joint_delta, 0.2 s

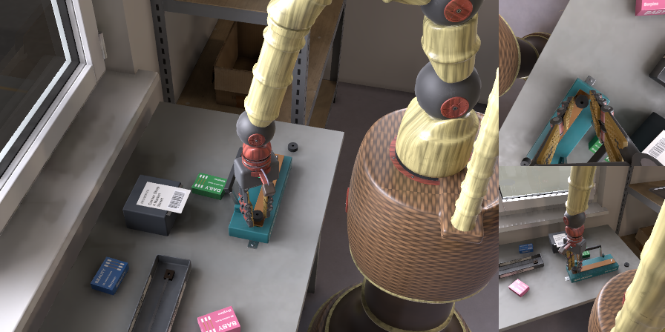R joints -12 9 49 108 1 14 70, 410 81 826, -1 0 -100, 86 51 0, 34. Torso joints 262. Camera 233 1126 2098, 13 -68 -72, -99 -17 -1

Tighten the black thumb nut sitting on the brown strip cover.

R499501499501490499185500
